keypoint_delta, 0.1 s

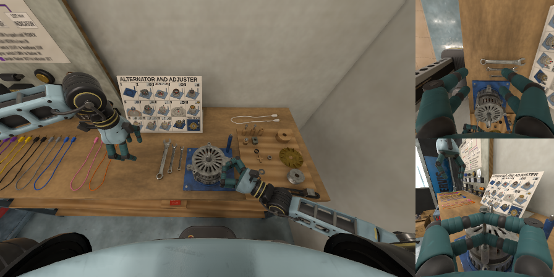R 48 494 228, -82 1 57, 57 0 82, 0, tips 19 -6 107, 19 5 107, -19 6 107, -19 -6 107. L -258 413 255, 0 100 1, 1 -1 100, 55, tips 19 35 132, 19 -36 131, -19 -35 131, -19 35 131. Base. Head 0 54. Camera 651, 0 81 58, 100 0 0

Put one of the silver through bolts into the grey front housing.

R500506500501501500501501500t500510491i500484484m500483482r500518480 L500500500500500495500500504t500501500i500500500m500500500r500500500 B500500500 E500500
